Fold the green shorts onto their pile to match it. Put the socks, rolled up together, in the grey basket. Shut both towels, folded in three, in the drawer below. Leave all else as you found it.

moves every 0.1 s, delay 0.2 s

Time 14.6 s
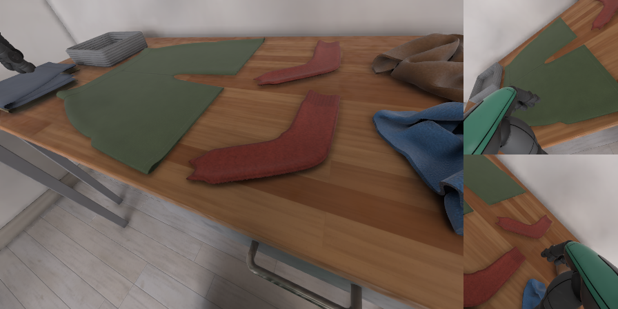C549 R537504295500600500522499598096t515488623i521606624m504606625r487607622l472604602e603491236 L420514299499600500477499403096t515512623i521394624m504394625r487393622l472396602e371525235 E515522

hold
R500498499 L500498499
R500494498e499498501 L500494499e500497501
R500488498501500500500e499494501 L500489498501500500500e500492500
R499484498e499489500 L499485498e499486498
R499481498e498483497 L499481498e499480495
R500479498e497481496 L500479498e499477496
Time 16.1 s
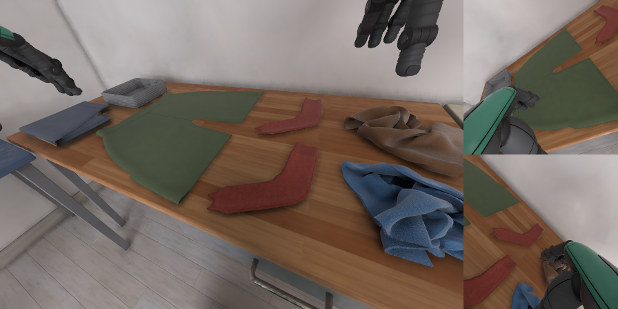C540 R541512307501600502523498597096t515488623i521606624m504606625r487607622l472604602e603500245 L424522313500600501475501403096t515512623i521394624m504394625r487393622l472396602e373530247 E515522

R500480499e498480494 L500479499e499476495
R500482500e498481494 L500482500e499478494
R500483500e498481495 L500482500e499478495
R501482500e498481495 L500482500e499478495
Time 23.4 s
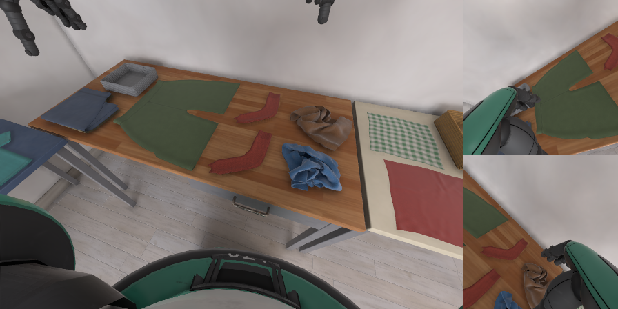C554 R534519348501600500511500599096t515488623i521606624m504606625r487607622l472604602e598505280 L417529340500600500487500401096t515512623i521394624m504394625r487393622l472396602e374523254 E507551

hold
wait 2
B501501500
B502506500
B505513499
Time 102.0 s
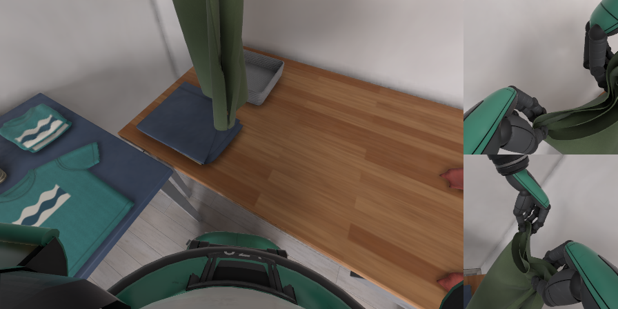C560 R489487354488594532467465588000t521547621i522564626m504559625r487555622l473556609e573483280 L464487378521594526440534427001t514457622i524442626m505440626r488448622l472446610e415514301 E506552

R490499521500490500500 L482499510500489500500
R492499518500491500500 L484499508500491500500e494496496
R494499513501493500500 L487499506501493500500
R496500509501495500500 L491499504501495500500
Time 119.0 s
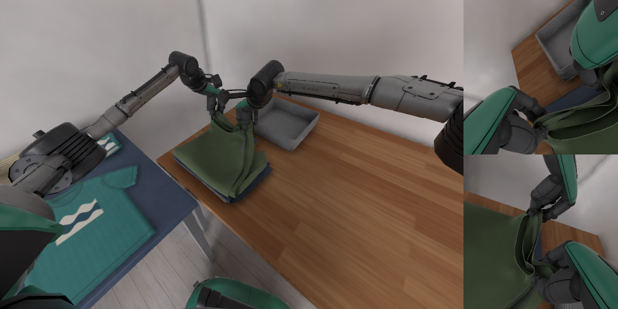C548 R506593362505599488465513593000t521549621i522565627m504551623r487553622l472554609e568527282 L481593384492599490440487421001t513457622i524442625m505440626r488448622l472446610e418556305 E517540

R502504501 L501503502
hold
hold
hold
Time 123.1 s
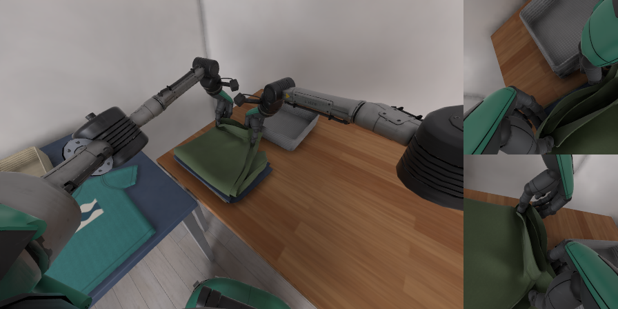C548 R511604367491597478471518594025t515527624i521566625m504567625r487567622l472569609e565538283 L486604391479595476442469425027t515476625i521435625m504435625r487435622l473433610e439553313 E517540

Ri500505500m500506500l500505500 Lt500508499r500494500l500493500
Rm500506500 L500500500t500502501i500495500
Rm500505500 Lt500497501
hold
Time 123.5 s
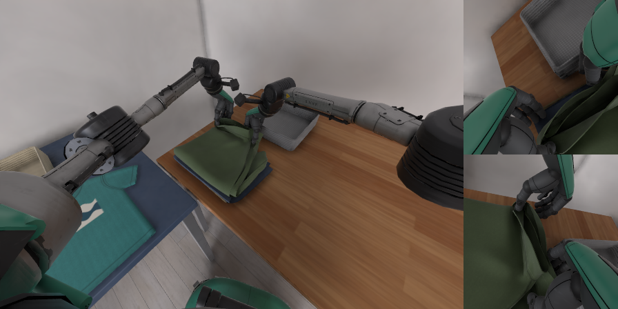C548 R511604367491597478471518594038t515521624i521573625m504573625r487574622l472576609e565538283 L486604391479595476442469425043t515485623i521427626m504427625r487426622l472424610e440553313 E517540

Rm500503501 Lt500497500
Lt500498500
hold
Rm500501501
Lt499500500
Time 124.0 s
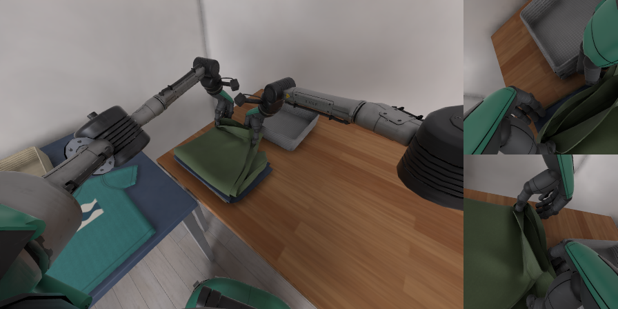C548 R511604367491597478471518594041t515519624i521574625m504575625r487575622l472577609e565538283 L486604391479595476442469425039t516480624i521426626m504426625r487426622l472423610e440552313 E517540

hold
hold
Rm500501501 Lt500501500
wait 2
R501494499502500499500 L500494501501500498500
R502487499504501498500 L501488502503499497500
R504478498506502498500m500499500 L501482502505499496500
R506473495507502498500m500499499 L500477501506500495500
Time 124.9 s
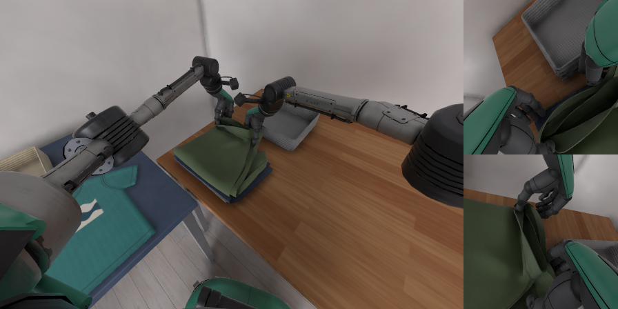C548 R512602367492598480471517594041t515519624i521574625m504576626r487575622l472577609e566537282 L486602391481596477442470424040t515481624i521426626m504426625r487426622l472423610e439552312 E517540

R508472492507503498500 L499474501506500495500
R510473490506505498500 L498474500505500495500
R513475488505506498500 L497475499505500495500
R515476485504505499500 L496476498505500495500
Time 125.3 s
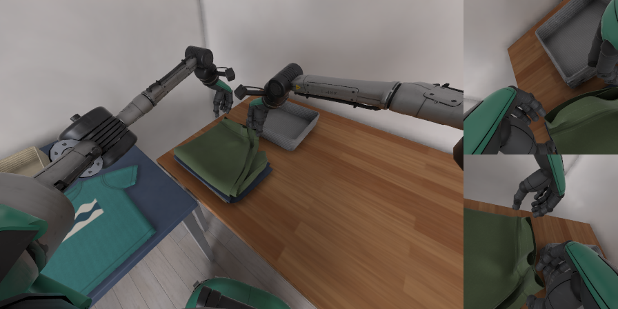C548 R515590365495600492477507597040t515519624i521574625m504575625r487575622l472577609e577526280 L487591393488598487440482422040t515481624i521426626m504426625r487426622l472423610e432552312 E517540

R517477482504505499500 L496476497505500495500
R519478480504505499500 L495477497505500496500
R521480478504505499500 L493478495505500496500
R524481476504506499500 L492480494505500496500
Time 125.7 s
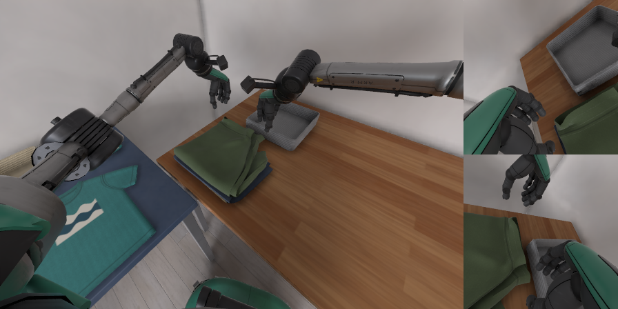C548 R522582359496600499484501599040t515519624i521574625m504575625r487575622l472577609e585520275 L485582392494600493440491421040t515481624i521426626m504426625r487426622l472423610e427552310 E517540

R526483473504506499500 L491481493505500496500
R528485470504505498500 L491482491505500495500
R530488468503505498500e528489469 L489484490505500495500e477499490
R531490466503505499500e529492465 L488486489505500496500
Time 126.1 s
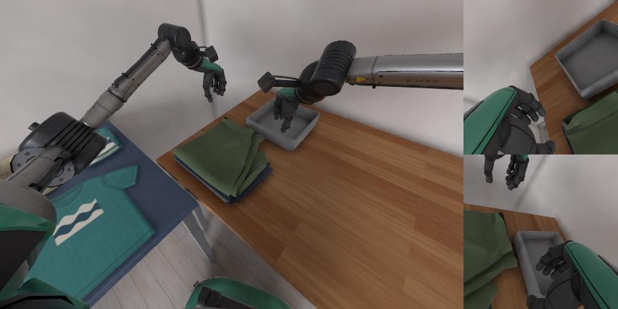C548 R532574349497600506493494600040t515519624i521574625m504575625r487575622l472577609e597513266 L482574390500600501440501420040t515481624i521426626m504426625r487426622l472423610e419552308 E517540

R530492467503505499500 L488489489504500496500
R528495470503504499500 L489492489503500496500
R522498476502503499500 L491495491502500497500
R515500483501502499500 L494497494502501498500
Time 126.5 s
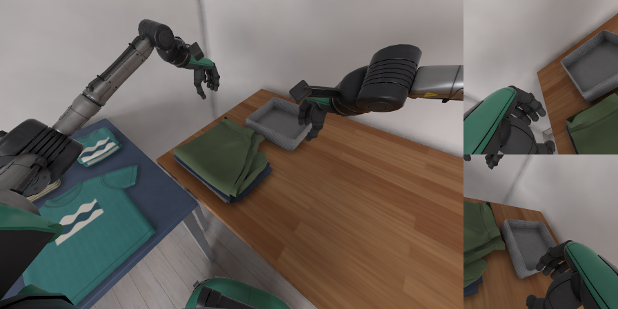C548 R545570335499599513500487599040t515519624i521574625m504575625r487575622l472577609e609510251 L477568385507599509440511421040t515481624i521426626m504426625r487426622l472423610e409552303 E517540

R508501492 L497499497
R503500498 L499499499500500500500
L500500500
hold
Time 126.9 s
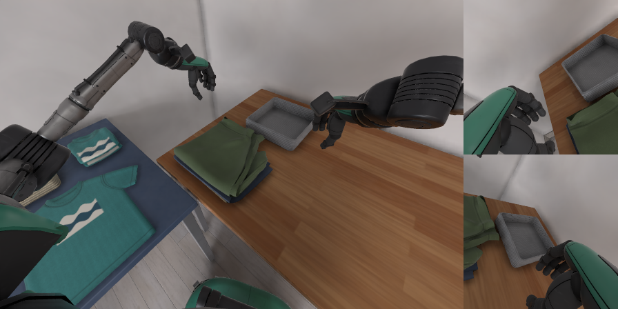C548 R551570329501599515502485599040t515519624i521574625m504575625r487575622l472577609e615512243 L475567383509599511440514421040t515481624i521426626m504426625r487426622l472423610e405552299 E517540

hold
hold
B500498498
B498491494
B496482487
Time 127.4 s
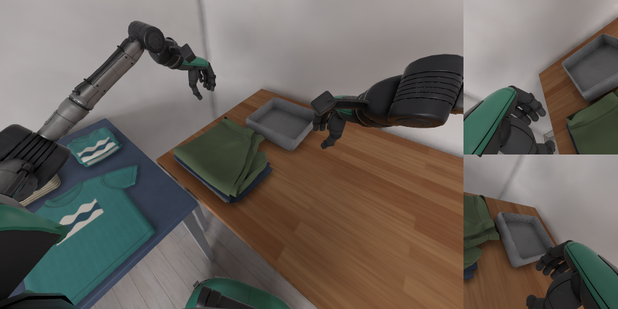C548 R551570329501599514502486599040t515519624i521574625m504575625r487575622l472577609e615512243 L475567383509599511440514421040t515481624i521426626m504426625r487426622l472423610e405552299 E517540

B494473480
B493465474
R503500498 B491457469
B489452465
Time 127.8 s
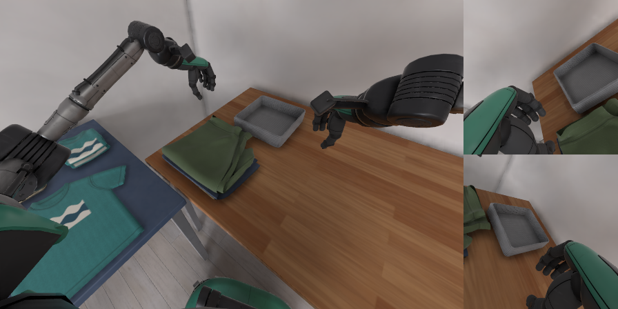C548 R551570329501599514502486599040t515519624i521574625m504575625r487575622l472577609e616512242 L475568383509599511440514421040t515481624i521426626m504426625r487426622l472423610e405552299 E517540

B488448462
B488445460
B487444459
B487445459
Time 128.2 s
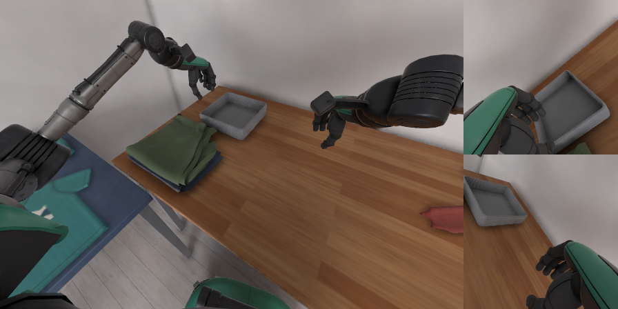C548 R551570329501599514502486599040t515519624i521574625m504575625r487575622l472577609e615512242 L475567383509599511440514421040t515481624i521426626m504426625r487426622l472423610e405552299 E517540

B488448461
B490452465
B491458469
B493465475
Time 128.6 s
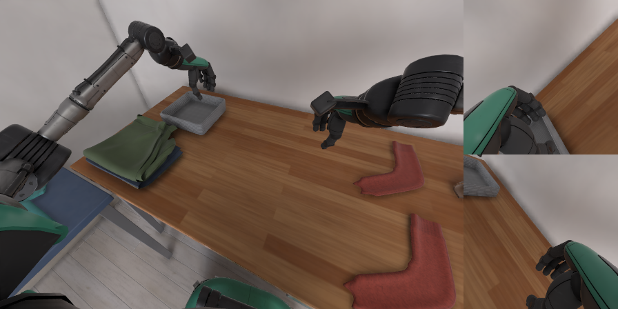C548 R551570329500599514502486599040t515519624i521574625m504575625r487575622l472577609e615512243 L475567383509599511440514421040t515481624i521426626m504426625r487426622l472423610e404552300 E517540

B494474481
B496483487
hold
hold
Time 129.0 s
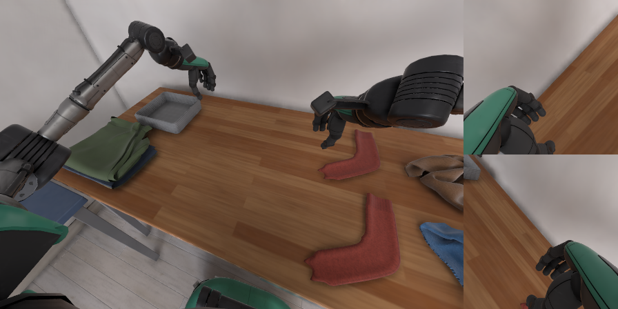C548 R551570329500599514502486599040t515519624i521574625m504575625r487575622l472577609e613512244 L475567383508599511440514421040t515481624i521426626m504426625r487426622l472423610e403552300 E517540

hold
hold
hold
hold
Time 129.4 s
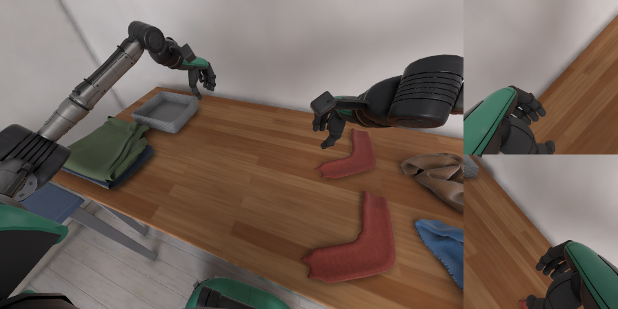C548 R551570329501599514502486599040t515519624i521574625m504575625r487575622l472577609e616512242 L475568383509599511440514421040t515481624i521426626m504426625r487426622l472423610e405552299 E517540

hold
hold
E499500
E484503
